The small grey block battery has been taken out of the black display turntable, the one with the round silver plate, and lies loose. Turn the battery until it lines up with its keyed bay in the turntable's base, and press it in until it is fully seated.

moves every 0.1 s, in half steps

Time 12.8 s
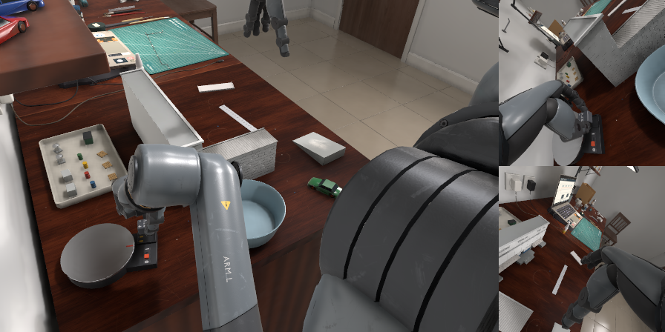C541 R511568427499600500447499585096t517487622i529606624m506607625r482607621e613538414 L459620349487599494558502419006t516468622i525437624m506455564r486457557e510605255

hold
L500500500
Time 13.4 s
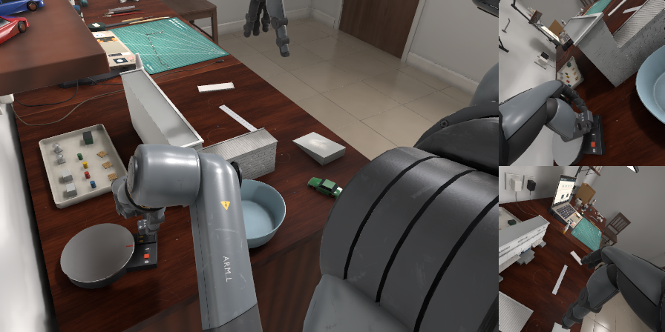C541 R511568427499600500447499585096t517487622i529606624m506607625r482607621e613538414 L459620350487599494558503419006t518469623i525437624m506455564r486457557e510605256

L502506497500510500500
L502508497500512500500
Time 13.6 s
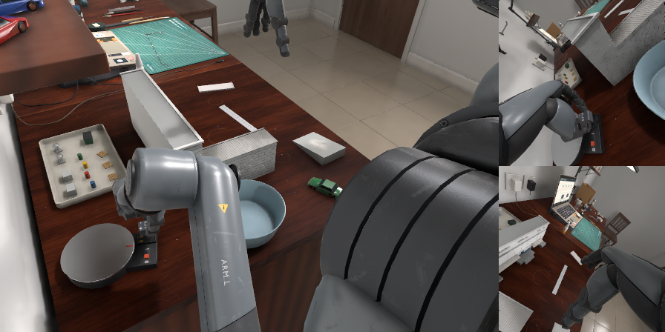C541 R511568427499600500447499585096t517487622i529606624m506607625r482607621e613538414 L459621349487599495555502416006t518469623i525437624m506455564r486457557e510605254

L502510497500512500500
L500510496500512500500t503480493
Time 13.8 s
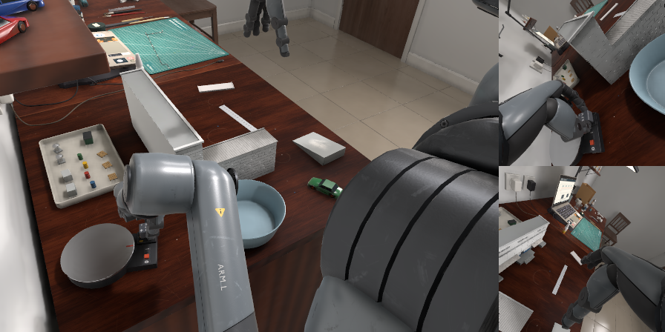C541 R511568427499600500447499585096t517487622i529606624m506607625r482607621e613538414 L459622349487599495551502414006t518469623i525437624m506455564r486457557e510604253

L498510499500508500500
L497508501
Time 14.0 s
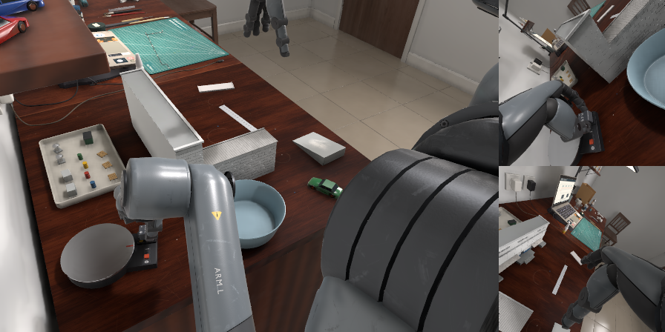C541 R511568427499600500447499585096t517487622i529606624m506607625r482607621e613538414 L459623349487599495549502413006t517469622i525437624m506455564r486457557e509604252

L497506501
L496506500
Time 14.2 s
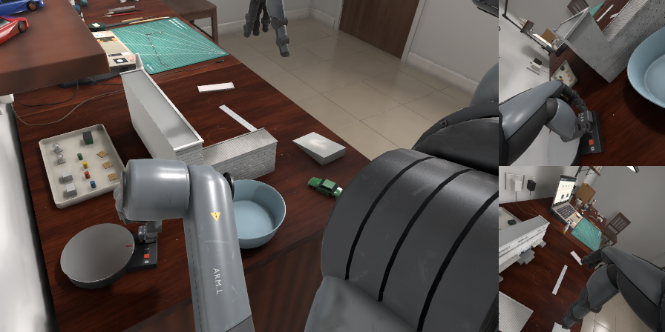C541 R511568427499600500447499585096t517487622i529606624m506607625r482607621e613538414 L459624349487599495549502413006t517468622i525437624m506455564r486457557e509604252

L496508500
L497506501
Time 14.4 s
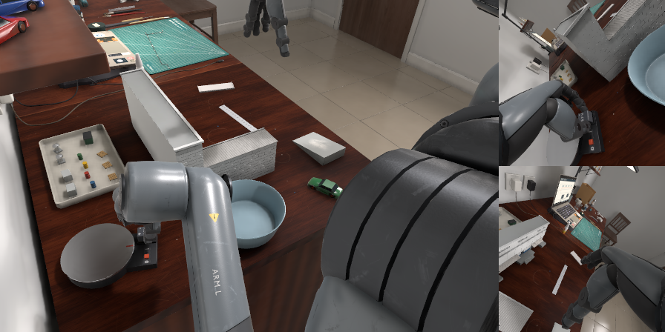C541 R511568427499600500447499585096t517487622i529606624m506607625r482607621e613538414 L458625349487599495549502413006t517468622i525437624m506455564r486457557e509604252

L497506501
L497504501
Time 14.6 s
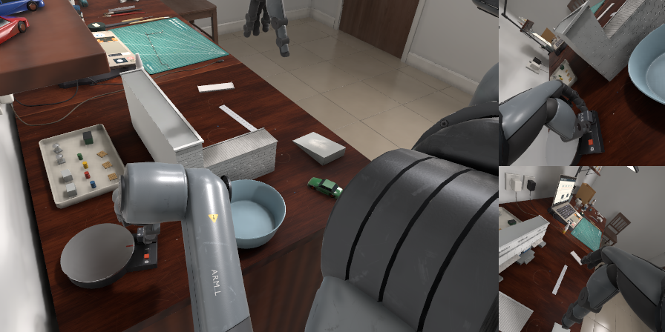C541 R511568427499600500447499585096t517487622i529606624m506607625r482607621e613538414 L458625349487599495549502413006t517468622i525437624m506455564r486457557e509604252

L497506501
L497508501
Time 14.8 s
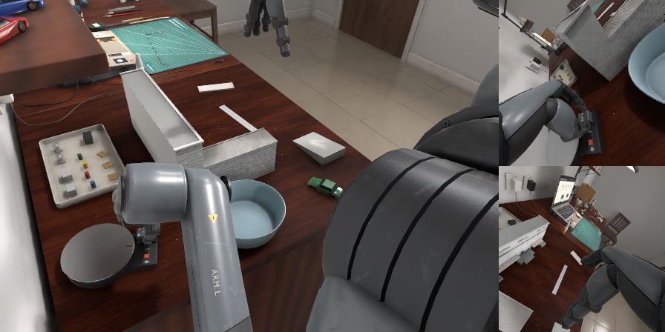C541 R511567427499600500447499585096t517487622i529606624m506607625r482607621e613538414 L458626349487599495549502413006t517469622i525437624m506455564r486457557e509604252

L500498500
hold
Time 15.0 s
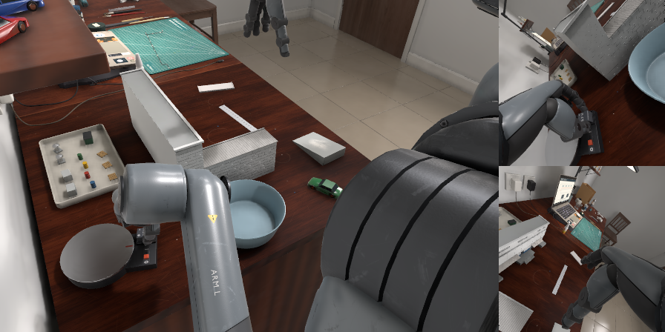C541 R511568427499600500447499585096t517487622i529606624m506607625r482607621e613538414 L458625349487599495549502413006t517469622i525437624m506455564r486457557e509604252

hold
hold
L500500500
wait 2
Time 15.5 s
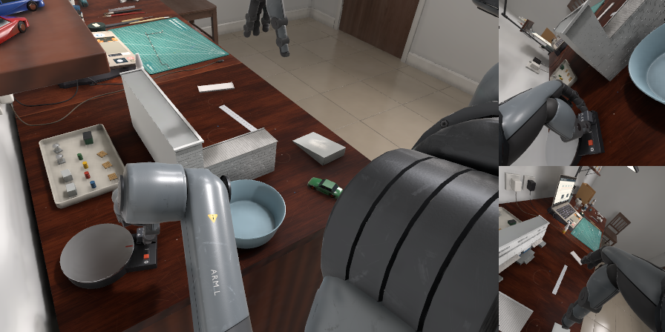C541 R511568427499600500447499585096t517487622i529606624m506607625r482607621e613538414 L458625349487599495549502413006t517469622i525437624m506455564r486457557e509604252

L503502499
L503504499
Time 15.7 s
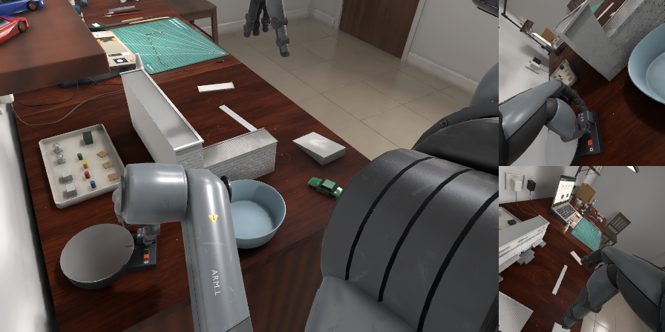C541 R511568427499600500447499585096t517487622i529606624m506607625r482607621e613538414 L458625349487599495549502413006t517469622i525437624m506455564r486457557e509604252

L500504500
L500504500
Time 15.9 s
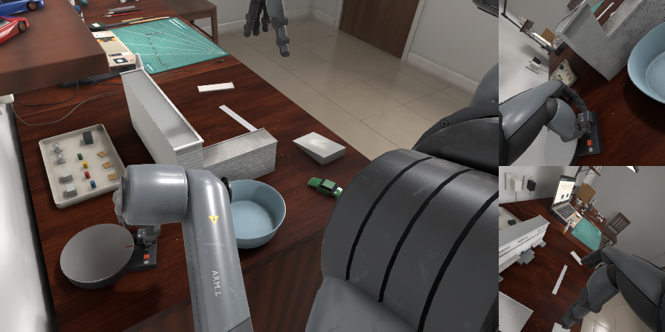C541 R511568427499600500447499585096t517487622i529606624m506607625r482607621e613538414 L458626349487599495549503413006t517469622i525437624m506455564r486457557e510604252

hold
hold
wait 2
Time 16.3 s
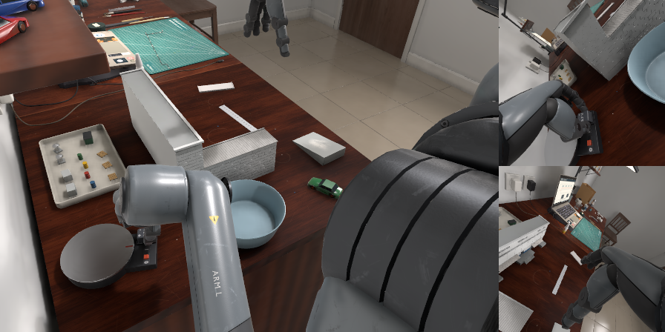C541 R511568427499600500447499585096t517487622i529606624m506607625r482607621e613538414 L458626349487599496549503413006t516469622i525437624m506455564r486457557e510604252

hold
L500506500
L500508500
L500510500
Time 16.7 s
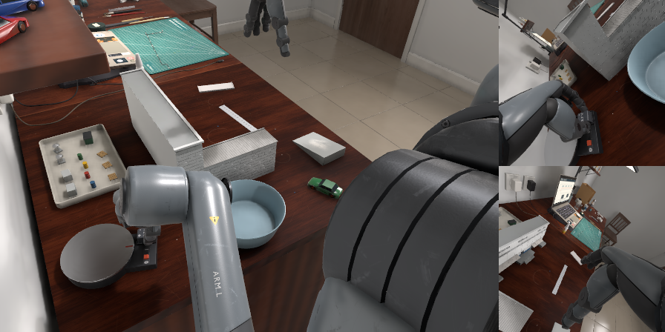C541 R511567427499600500447499585096t517487622i529606624m506607625r482607621e613538414 L458626349486599496549503413006t516469622i525437624m506455564r486457557e510604252

L500512500498498499500
L500514500
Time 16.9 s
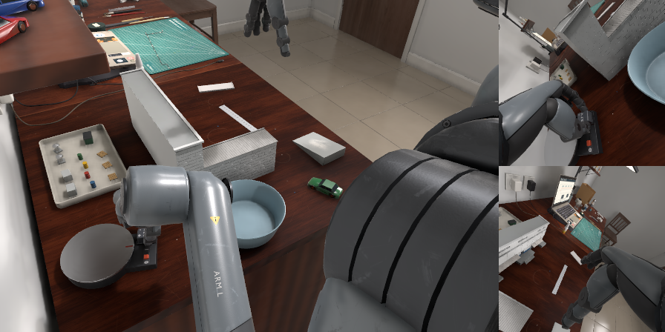C541 R512567427499600500447499585096t517487622i529606624m506607625r482607621e613538414 L458626349486599496549503413006t516469622i525438624m506455564r486457557e510604252

L500516500
L501518498
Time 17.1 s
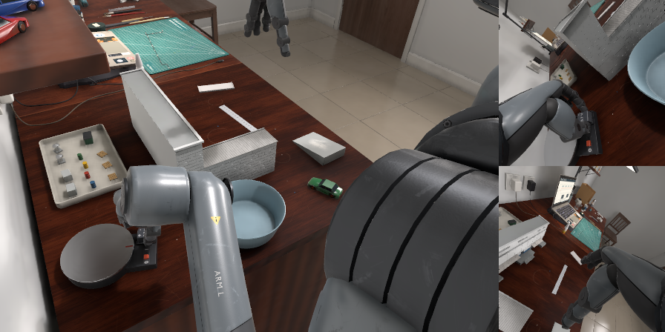C541 R512567427499600500447499585096t517487622i529606624m506607625r482607621e613538414 L458626349486599496549503413006t516469622i525438624m506455564r486457557e510604252

L499520497
L499520497
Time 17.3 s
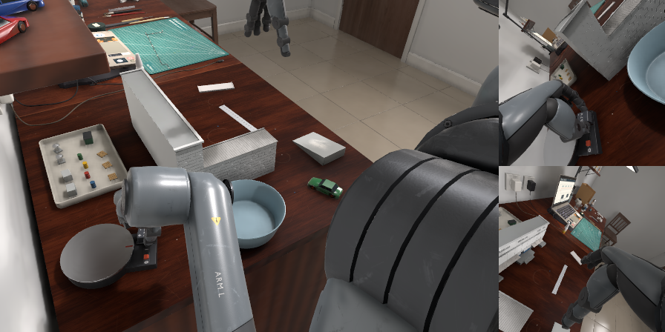C541 R512567427499600500447499585096t517487622i529606624m506607625r482607621e613538414 L458626349486599496549503413006t516469622i525438624m506455564r486457557e510604252

hold
hold
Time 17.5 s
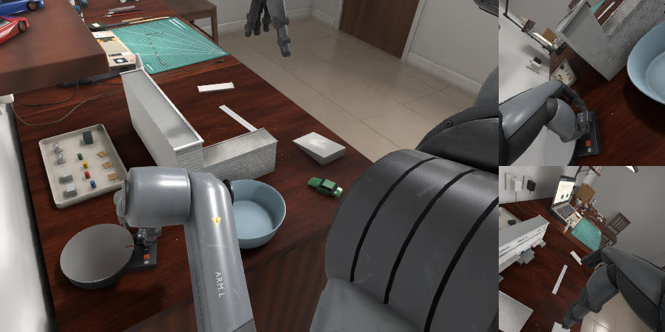C541 R512567427499600500447499585096t517487622i529606624m506607625r482607621e613538414 L458626349486599496549503413006t515469622i525438624m506455564r486457557e510604252

L498522499t507475491i498525489
L498524499t507474490i498526488
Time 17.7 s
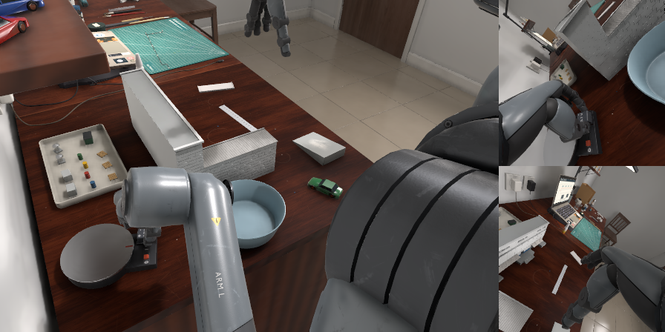C541 R512567427499600500447499585096t517487622i529606624m506607625r482607621e613538414 L458626349486599496550503413006t515469622i525438623m506455564r486457557e510604252

L501526498t505473490i498525489
L501528498
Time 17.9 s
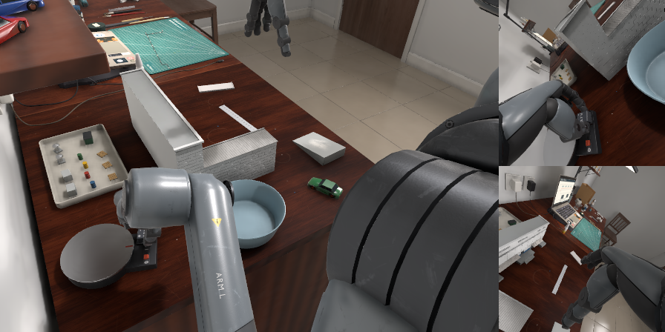C541 R512567427499600500447499585096t517487622i529606624m506607625r482607621e613538414 L458627349486599496550504413005t515468622i525438623m506455564r486457557e510604252

hold
L498528499
hold
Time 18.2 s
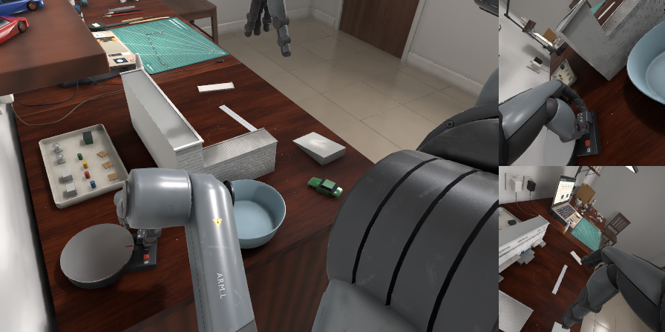C541 R512567427499600500447499585096t517487622i529606624m506607625r482607621e613538414 L458627349486599496550504413005t514469622i525439623m506455564r486457557e511604252

hold
L499512497
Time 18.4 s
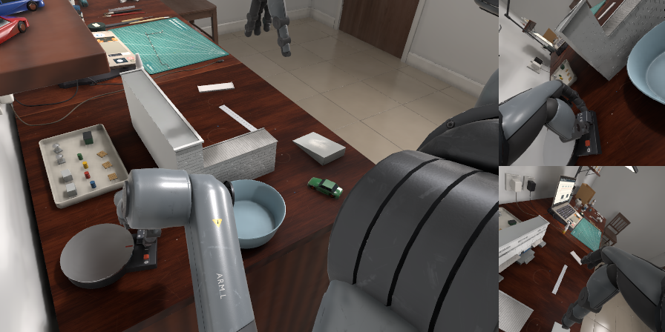C541 R512567426499600500447499585096t517487622i529606624m506607625r482607621e613538414 L458627349486599497550504413005t514468622i525439623m506455564r486457557e511604252

L499500497
L498496499
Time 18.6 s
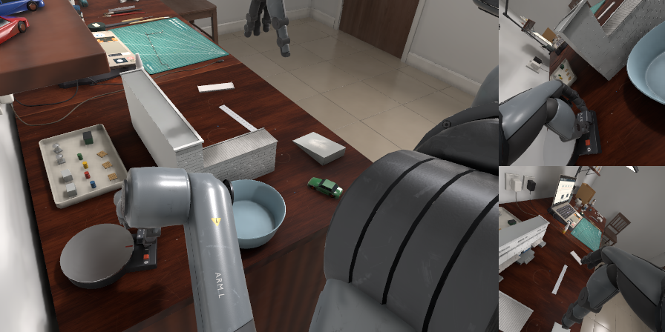C541 R511568427499600500447499585096t517487622i529606624m506607625r482607621e613539414 L458626349487599496550503413005t514468622i525438624m506455564r486457557e510604252

L498494499
hold
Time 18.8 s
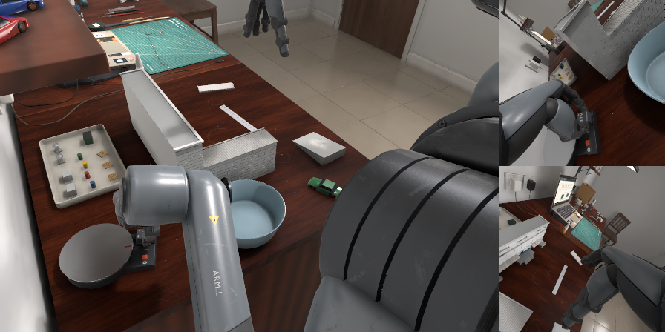C541 R511568427499600500447500585096t517487622i529606624m506607625r482607621e613538414 L458626349487599495550502413005t514468622i525438624m506455564r486457557e510604252

hold
hold
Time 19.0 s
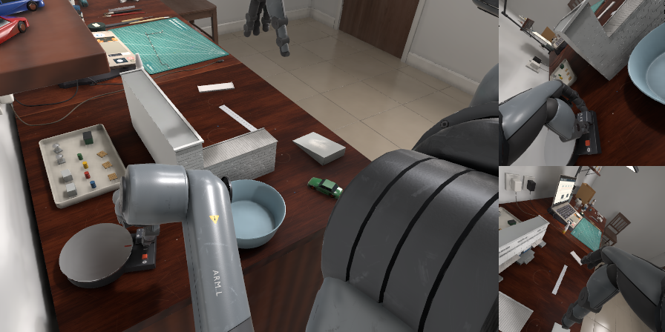C541 R511567427499600500447499585096t517487622i529606624m506607625r482607621e613538414 L458626349487599495550502413005t514468622i525438624m506455564r486457557e510604252

hold
hold
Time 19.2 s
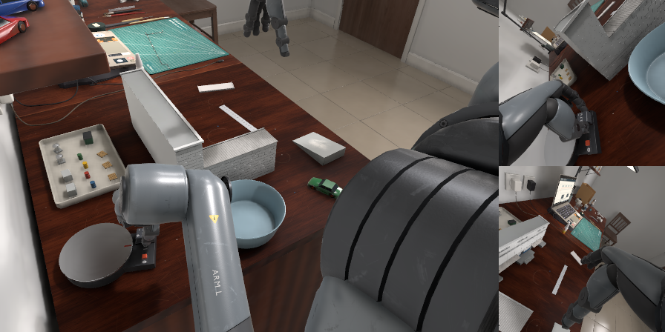C541 R511567427499600500447499585096t517487622i529606624m506607625r482607621e613538414 L458626349487599495550502413005t514468622i525438624m506455564r486457557e510604252

hold
L500502500
L500506500t505480493i499520492
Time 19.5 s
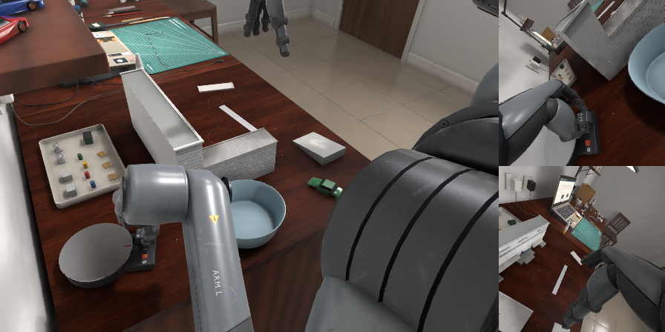C541 R511567427499600500447499585096t517487622i529606624m506607625r482607621e613538414 L458626349487599495550502413005t514468622i525438624m506455564r486457557e510604252

Lt502493498i500507498
Lt500501500i500499500
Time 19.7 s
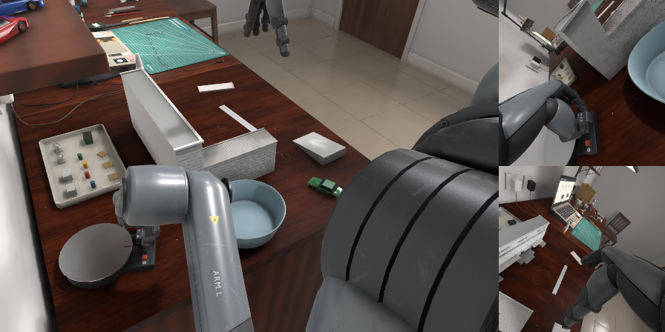C541 R511567427499600500447499585096t517487622i529606624m506607625r482607621e613538414 L458626349487599495550502413006t513469623i525438624m506455564r486457557e510604252

Lt500501500i500499500
Lt500501500i500498500
Lt500502500i500498500
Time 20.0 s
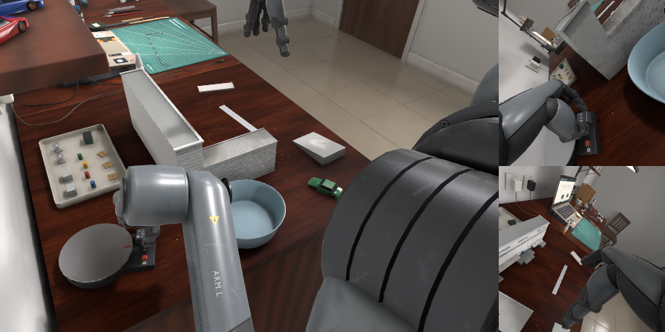C541 R511568427499600500447499585096t517487622i529606624m506607625r482607621e613538414 L458626349487599495550502413009t513470623i525436624m506455564r486457557e510604252

Lt501507500i501494500m500500502r500501501
Lt503510500i501490500m500501505r500501505
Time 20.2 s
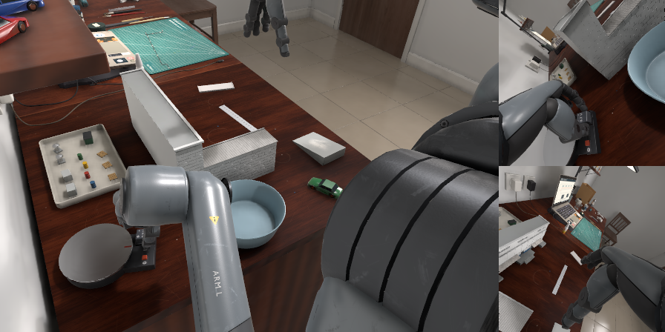C541 R511568427499600500447499585096t517487622i529606624m506607625r482607621e613538414 L458626349487599495549502413012t513472623i525434624m506455564r486457557e510604252

Lt503508501i501492501m500502507r500503507
Li500497501m500501507r500502507
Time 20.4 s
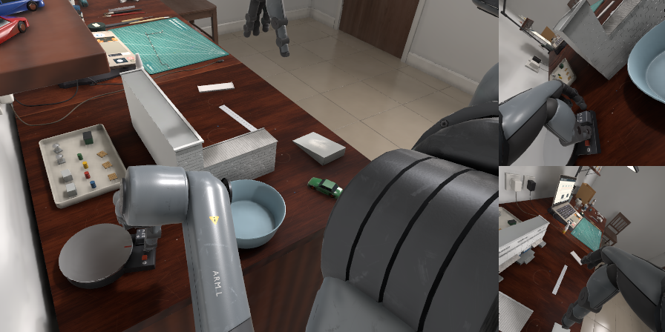C541 R511568427499600500447499585096t517487622i529606624m506607625r482607621e613538414 L458626349487599495549502413021t515479623i526427624m506456568r487459561e510604252

Lm500500506r500501505
L500494500r500500503
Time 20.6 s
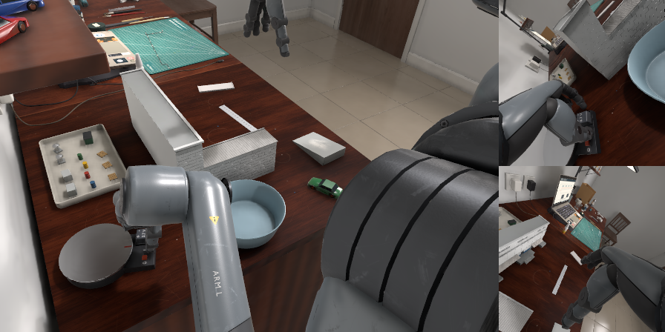C541 R511568427499600500447499585096t517487622i529606624m506607625r482607621e613538414 L458626349487599495549502413022t516480624i526427625m506457572r487460565e510604252

L502486501
L503472499m500500501r500500501
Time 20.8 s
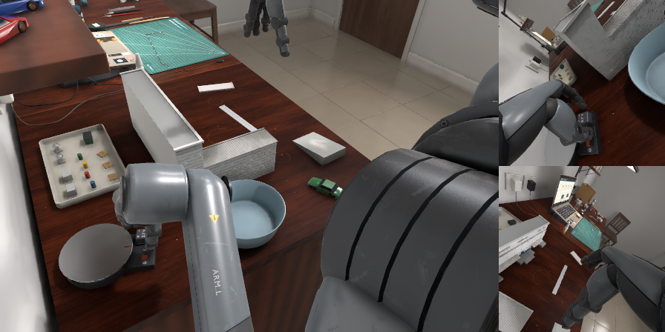C541 R511568427499600500447499585096t517487622i529606624m506607625r482607621e613538414 L458625349487599495549502413022t516481624i526427625m506456574r487460566e510604252

L507464497m500500501
L528460496498498496500
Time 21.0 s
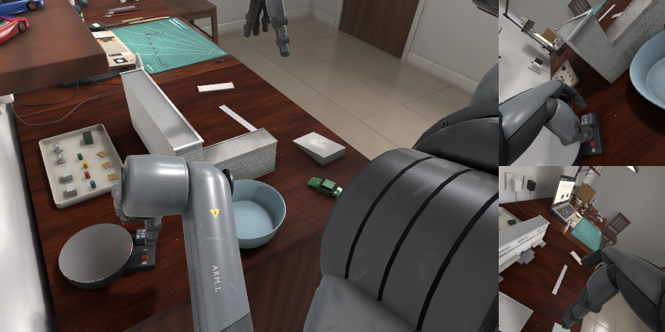C541 R511568427499600500447499585096t517487622i529606624m506607625r482607621e613538414 L459621349487599495549502413022t516481624i526427625m506456574r487460566e509604253

L555462498496496491500
L576464509496494488500
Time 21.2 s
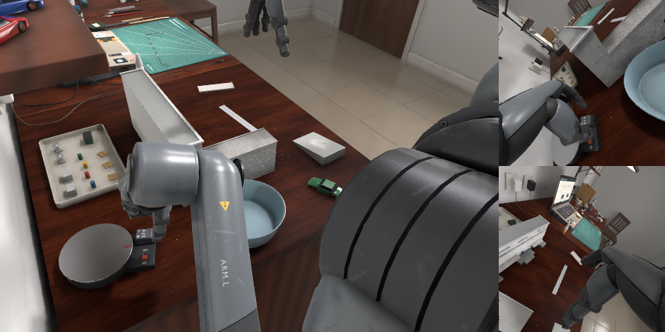C541 R511568427499600500447499585096t517487622i529606624m506607625r482607621e613538414 L464617348490599494551500414022t516481624i526427625m506456575r487460567e509604254

L584468520495494485500
L573476526493496484500
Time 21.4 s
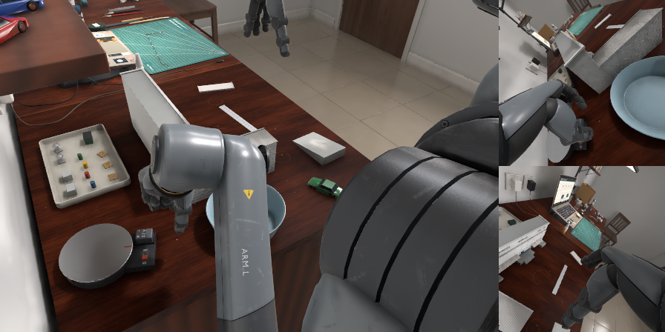C541 R511567427499600500447499585096t517487622i529606624m506607625r482607621e613538414 L474613350495600492553496415022t516481624i526427625m506456575r487460567e509606258

L557484525494498487500
L538490518496498491500
